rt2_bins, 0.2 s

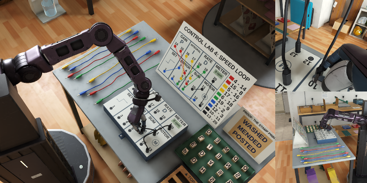R -242 -513 69, -47 -16 -87, -43 90 6, 0, tips 16 36 102, 13 53 106, 5 38 53, -9 36 47, -18 35 43. Base. Camera -690 -292 1170, 49 -21 -85, -39 -92 1

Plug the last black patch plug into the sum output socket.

0 128 128 128 128 128 128 255 129 124 131 126 136 136 128 128 128 128 128 128 128 128 128 128 128 128
